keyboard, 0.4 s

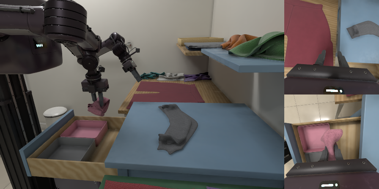R -220 307 767, 2 99 11, 99 0 -14, 19. L -26 250 988, 52 83 -19, -14 -14 -98, 40. Base. Camera 510, -1 33 94, 100 4 0

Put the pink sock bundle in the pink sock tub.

R> a66 f39 w21 x4
